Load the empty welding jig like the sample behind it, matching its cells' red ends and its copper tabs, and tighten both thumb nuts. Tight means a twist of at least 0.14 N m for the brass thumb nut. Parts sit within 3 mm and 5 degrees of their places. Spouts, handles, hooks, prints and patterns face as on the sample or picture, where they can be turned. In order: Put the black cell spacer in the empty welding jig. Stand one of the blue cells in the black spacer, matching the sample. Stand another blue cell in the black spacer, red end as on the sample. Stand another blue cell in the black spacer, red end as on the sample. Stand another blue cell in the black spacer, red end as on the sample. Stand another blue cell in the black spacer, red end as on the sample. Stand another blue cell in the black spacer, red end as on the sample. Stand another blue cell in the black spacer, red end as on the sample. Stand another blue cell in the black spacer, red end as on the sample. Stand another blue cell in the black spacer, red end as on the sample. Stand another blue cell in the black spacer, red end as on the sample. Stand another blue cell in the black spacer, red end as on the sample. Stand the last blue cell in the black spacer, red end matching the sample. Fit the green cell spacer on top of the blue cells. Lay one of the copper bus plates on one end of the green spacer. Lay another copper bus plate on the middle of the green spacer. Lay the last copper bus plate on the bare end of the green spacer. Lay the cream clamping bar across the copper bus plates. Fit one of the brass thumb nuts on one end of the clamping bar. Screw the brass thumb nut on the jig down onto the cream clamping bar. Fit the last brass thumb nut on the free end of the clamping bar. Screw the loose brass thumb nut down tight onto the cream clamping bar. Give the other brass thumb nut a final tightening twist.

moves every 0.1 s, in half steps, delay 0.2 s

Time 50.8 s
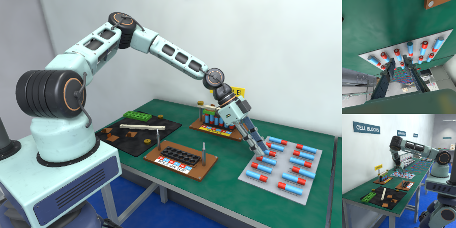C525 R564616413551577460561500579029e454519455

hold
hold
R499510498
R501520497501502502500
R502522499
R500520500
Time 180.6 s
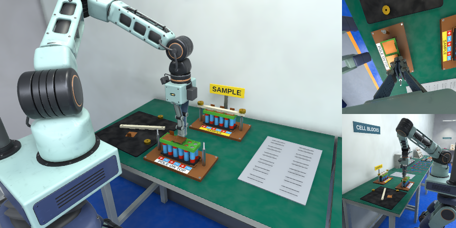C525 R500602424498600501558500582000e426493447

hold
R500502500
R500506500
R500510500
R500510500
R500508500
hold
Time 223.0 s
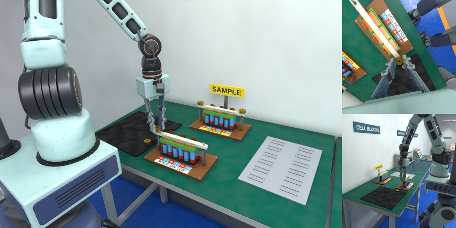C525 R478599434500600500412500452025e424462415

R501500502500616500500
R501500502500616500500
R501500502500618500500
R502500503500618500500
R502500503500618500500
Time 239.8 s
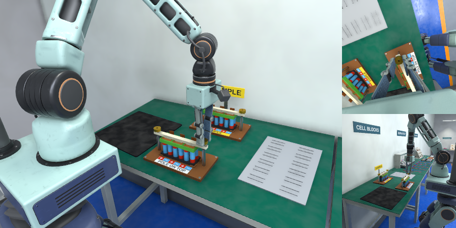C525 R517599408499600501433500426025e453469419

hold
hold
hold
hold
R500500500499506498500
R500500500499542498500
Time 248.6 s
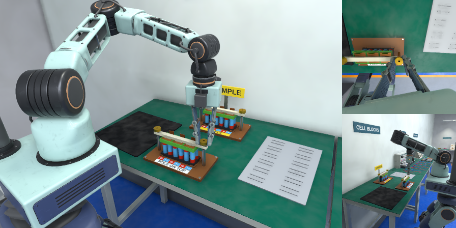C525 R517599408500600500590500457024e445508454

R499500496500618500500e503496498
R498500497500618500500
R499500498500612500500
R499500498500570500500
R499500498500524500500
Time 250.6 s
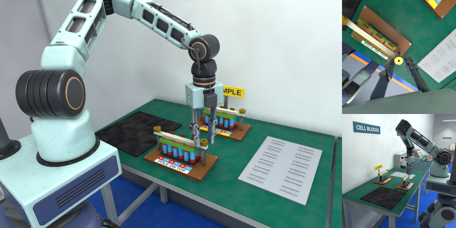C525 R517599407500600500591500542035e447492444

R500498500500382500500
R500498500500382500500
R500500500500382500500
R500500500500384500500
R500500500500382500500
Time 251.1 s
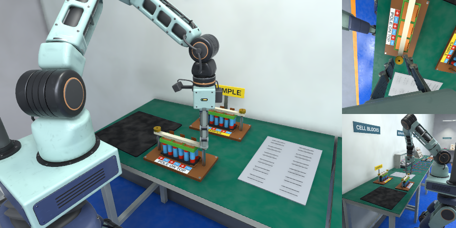C525 R517599407500600500492500600035e450478431

R500500500500382500500e506482477
R500500500500380500500e501496497
R501500502500382500500e498500504
R501500502500382500500e497500502
R500500500500384500500e498500501
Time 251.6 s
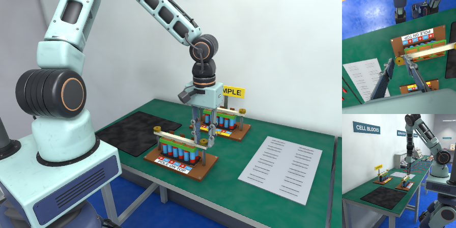C525 R517599407500600500411500545035e452473426

R500500500500382500500e500494493
R500500500500384500500
R500500500500396500478
R500498500502474499500
R497500499500558500500e486526543
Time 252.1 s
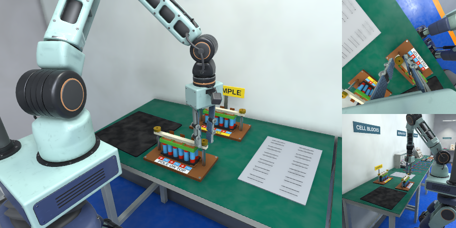C525 R517599408500600500419500441035e452472423

R500500500500600500500
R500500500500614500500e483546562
R500500500500620500500
R500500500498620501500
R501500502498620501500
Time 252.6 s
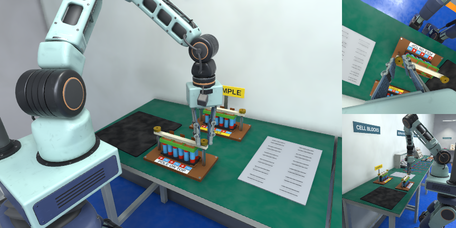C525 R517599407500600501400500501025e450477431

R501500502498618501500
R501500502500618500500
R502500499500618500500
R502500499500616500500e496548534
R502500499500616500500
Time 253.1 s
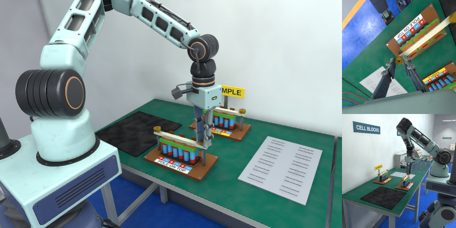C525 R516599407500600500459500591024e447489442

R502500499500618500500
R502500499500620500500e500528514
R502500499500618500500
R502500499500616500500
R501500497500620500500
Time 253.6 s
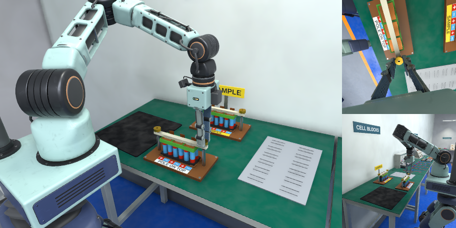C525 R517599407500600500563500578024e445500450

R501500497500616500500e501538516
R501500497500616500500
R501500497500618500500e502508503
R501502497500620500500e503486493
R501502497500618500500
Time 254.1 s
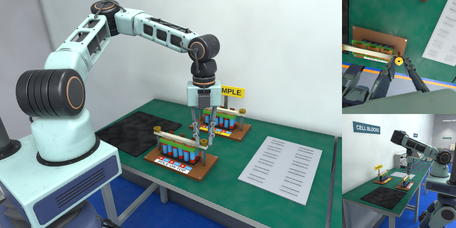C525 R517599407500600500597500478024e445509454

R499502496500618500500e502498499
R499502496500618500500e502496499
R499502498500618500500
R499502498500610500500
R499502498500568500500
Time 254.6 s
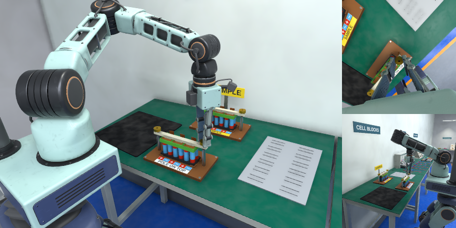C525 R517599407500600500511500401024e445509454

hold
R499500498500504500500
hold
hold
R499500498500458500510e499494498
R499502498500414500500
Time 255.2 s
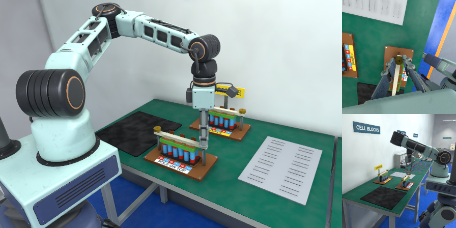C525 R517600407500600500481500402024e445511455

R499502498500394500500
R500498500500386500500e500466486
R500498500500384500500
R501500502502380499500
R500500500500382500500e501462480
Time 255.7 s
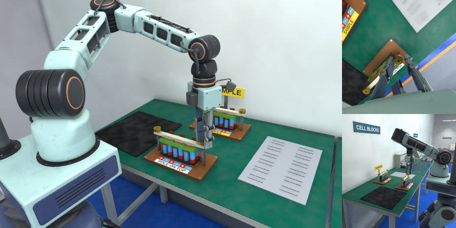C525 R517600407499600500551500414035e446505452

R500500500500382500500
R500500500500382500500
R500498500500382500500
R498500501500384500500e504462473
R500500500500380500500
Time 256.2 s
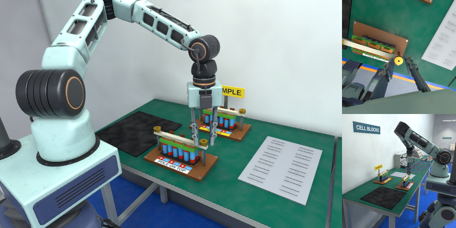C525 R517600407500600500600500510035e447494446

R500500500500382500500
R500500500500384500500
R500500500500382500500
R500498500500382500500
R500498500500384500500
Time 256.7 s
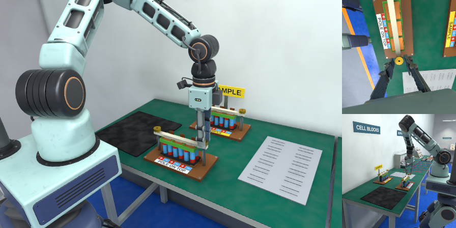C525 R517600407500600500535500593035e449483437

R500500500500382500500
R500500500500380500500e508480473
R500500500500380500500e502494492
R499500503500382500500e498500501
R500500500500384500500e499502503
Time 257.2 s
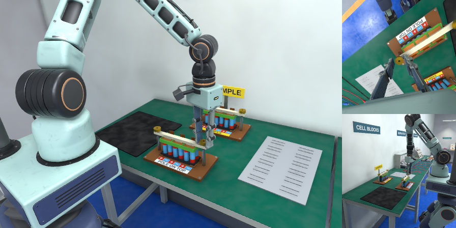C525 R517599407500600500431500573035e452473426

R500500500500382500500e498500501
R500500500500384500500e502494492
R500500500500382500500
R500500500500396500478
R502500499500474500500
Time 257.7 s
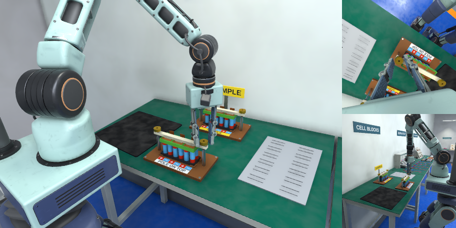C525 R517600407500600500409500460035e453472423

R500500500500558500500e487528545
R498500501500600500500
R498500501500616500500
R498500501500618500500e483546554
R501500502498618501500
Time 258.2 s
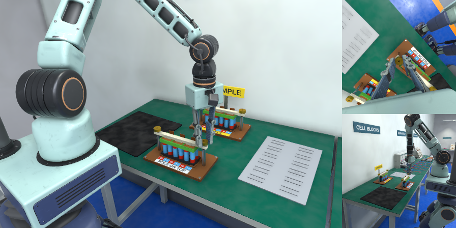C525 R517600407500600500405500469025e451475428

R501500502498616501500
R501500502500616500500
R501500502500618500500
R503500501500620500500
R503500501500618500500
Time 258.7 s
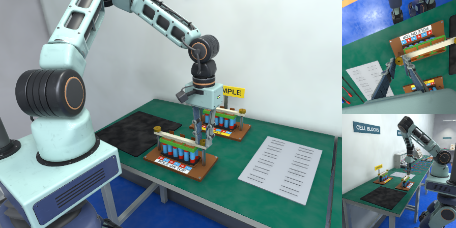C525 R516600407499600500430499572025e448487441

R502500499499616498500e494548531
R502500499499616498500
R503500498500616500500e498528516
R503500498500618500500
R502500496498618501500
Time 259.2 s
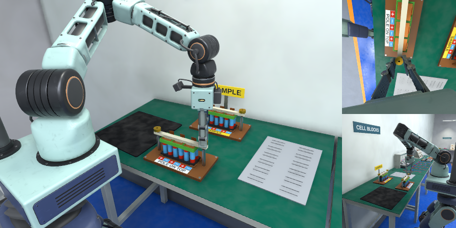C525 R516600407500600501534500594025e446499449

R502500496498618501500
R502500496498616501500e501540519
R502500496498618501500e500530514
R501500494498618501500e502508503
R499500496498618501500e501488494
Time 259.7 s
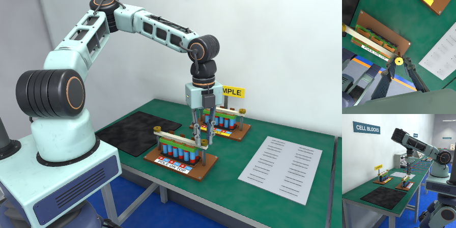C525 R517600408500600501600500499025e445508454

R499500496498618501500
R499500496501618502500e504500499
R499500496501618502500e504500499
R499500496501620502500
R498500497501612502500
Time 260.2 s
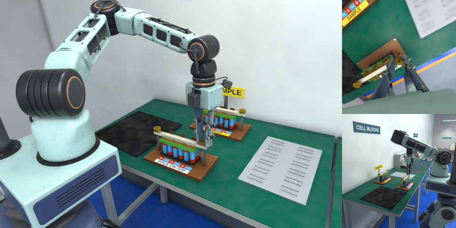C525 R517600407500600500553500415025e445508454

R498500497500568500500
R499500498500522500500
hold
R499500498500500500500
hold
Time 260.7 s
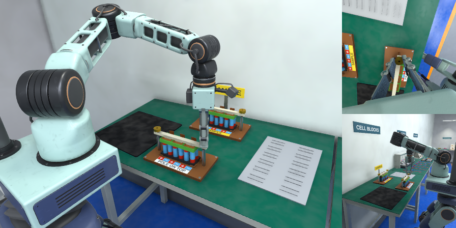C525 R517600407500600500481500402025e445511455

R499500498500494500510
R499500498500458500500
R499500498500418500500e502478492
R500498500500396500500
R500500500500386500500
R498500501500382500500e501464483
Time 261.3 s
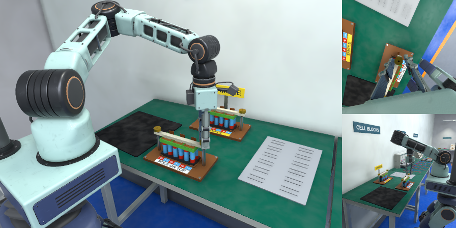C525 R517600407500600500512500401035e445509454

R500500500500382500500
R500500500500382500500
R502498499500382500500
R500500500500382500500e503462476
R498500501500382500500
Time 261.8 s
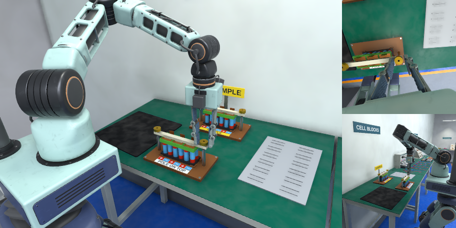C525 R517600407500600500594500465035e446498449

R500500500500382500500
R500498500500382500500
R500500500500382500500
R500500500500384500500
R500500500500384500500
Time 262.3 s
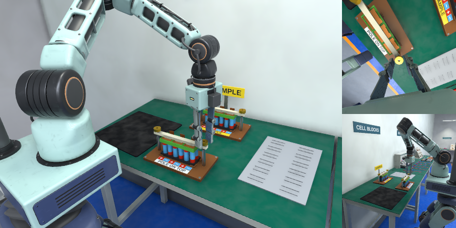C525 R517600407500600500572500570035e448487440

R500498500500384500500
R500498500500382500500
R500500500500382500500
R500500500500380500500e508480476
R500500500500382500500e501496494
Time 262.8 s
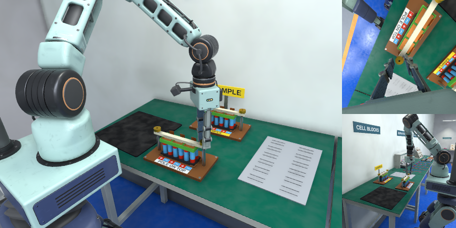C525 R517600407500600500470500595035e451476429

R499500503500382500500e499502503
R500500500500384500500e498502501
R500500500500382500500e498500501
R500500500500382500500e503494493
R500500500500382500500
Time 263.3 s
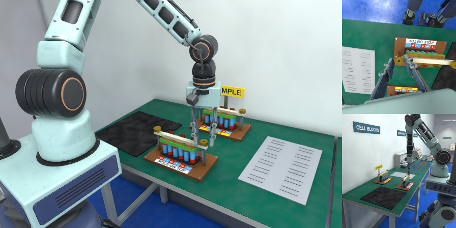C525 R517600407500600500401500514035e452474426

R500500500500398500478
R502500499500474500500e499498496
R500500500500556500500e484530544
R498500501500600500500
R498500501500616500500
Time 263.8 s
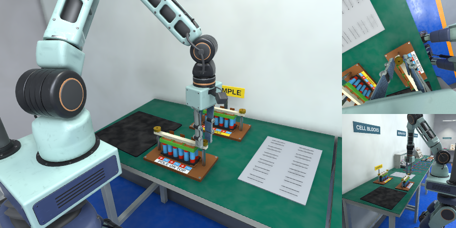C525 R517600407500600500422500437027e453471422

R498500501500618500500
R500500500500618500500
R500500500500618500500
R501500502500618500500e490548546
R501500502500618500500
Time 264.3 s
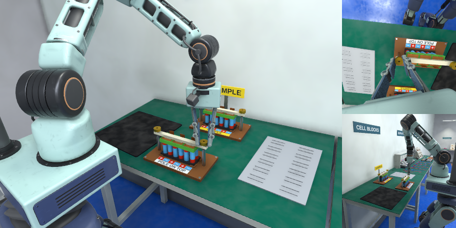C525 R517600407500600501406499535025e449482436

R503500501498618501500
R502500499500618500500
R502500499500616500500e496544529
R503500498500618500500
R503500498500618500500e500528514
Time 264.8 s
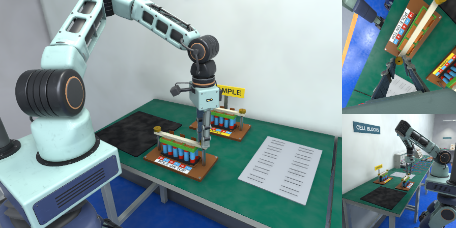C525 R516600407500600500490500600024e446494446

R503500498500618500500
R502500496500616500500
R502500496500620500500
R502500496500620500500e502540518
R501500494500618500500e503530512
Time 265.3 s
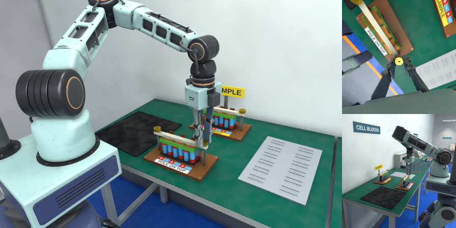C525 R517600408500600500585500553024e445503451

R501500494500618500500
R499500496500618500500e504492495
R499500496500620500500
R499500496500618500500e503488493
R499500496501616502500
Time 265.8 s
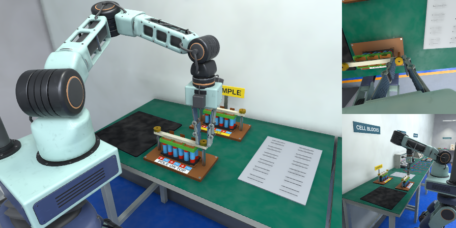C525 R517600408500600500584500446024e445508454

R499500496501618502500
R498500497500610500500
R498500497500568500500
R498500497501524502500
hold
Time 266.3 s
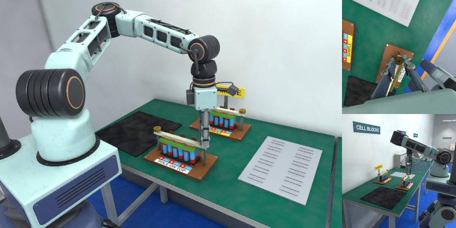C525 R517600407500600500491500400024e445511455

hold
R499500498500458500510
R499500498500414500500
R498500497501392502500e504470488
R499500498500386500500
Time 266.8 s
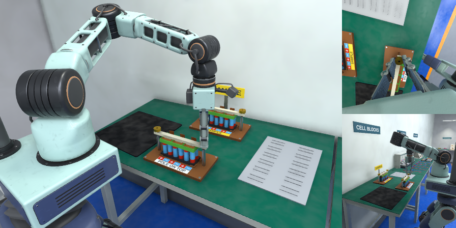C525 R517600407500600500492500400025e445511454

R499500503500382500500
R500500500500382500500
R502500499500384500500
R500500500500382500500e503464479
R498498501500382500500
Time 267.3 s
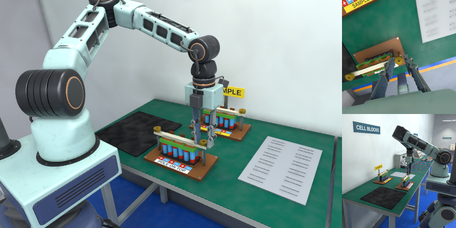C525 R517600407500600500584501445035e446501450

R500500500500384500500
R500500500500382500500
R500500500500384500500
R500498500500382500500
R500498500500380500500
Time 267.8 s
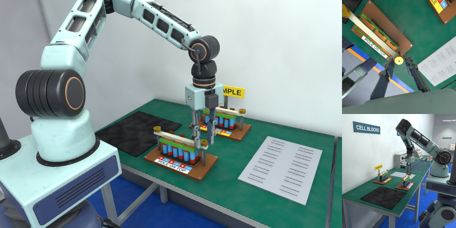C525 R517600407500600500586500551035e447489443

R500500500500384500500
R500500500500384500500
R500500500500384500500
R500500500500382500500e512470463
R500500500500384500500e506482477
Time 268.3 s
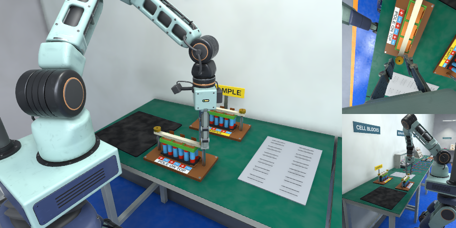C525 R517600407500600500480500598035e451476429

R500500500500382500500e503492491
R500498500500382500500e499498498
R500500500500396500478e498502501
R500500500500472500500
R500500500500552500500
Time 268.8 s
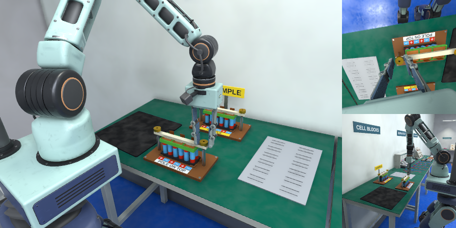C525 R517600407500600500407500537035e452473426

R500500500500596500500
R501500502500608500500
R501500502500612500500
R503500501500614500500
R503500501500614500500
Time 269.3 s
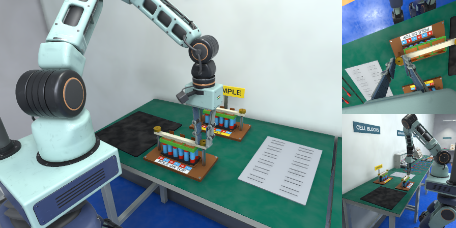C525 R516600407499600500428499570026e450480433

R502500499500612500500
R502500499500612500500e492548539
R503500498500612500500
R503500498498612501500
R502500496498614501500
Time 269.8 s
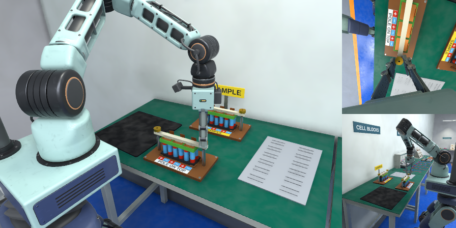C525 R516600407499600501527499596026e447491444

R502500496497614499500
R502500496497614499500
R502500496498612501500e498544523
R499500496498612501500
R499500496498614501500
